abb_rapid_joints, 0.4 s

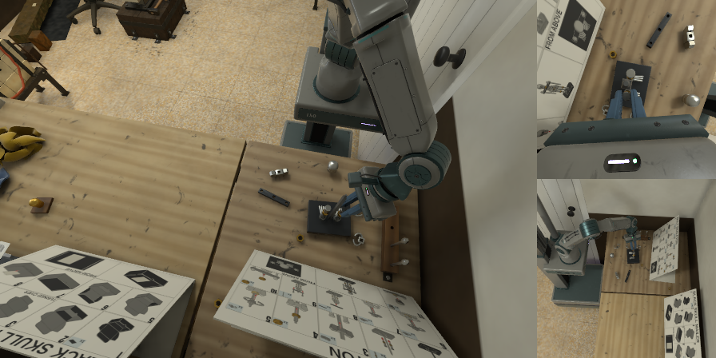R joints 23 34 52 111 123 -63 128, 537 56 931, 15 -36 -92, -93 -36 -1, 14. Torso joints 476. Base. Camera 760 -78 1526, -40 -11 -91, -21 98 -2
MoveAbsJ [22.9,33.8,51.8,110.9,123.0,-63.3,127.6], vmax, fine, tool0;
g_MoveTo 14.4;
Set_torso [476.5];
Set_base [0.0,0.0,0.0];

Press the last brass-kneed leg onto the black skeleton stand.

MoveAbsJ [22.5,34.0,51.8,110.5,123.3,-64.1,127.3], vmax, fine, tool0;
g_MoveTo 29.4;
Set_base [-0.1,0.0,0.0];
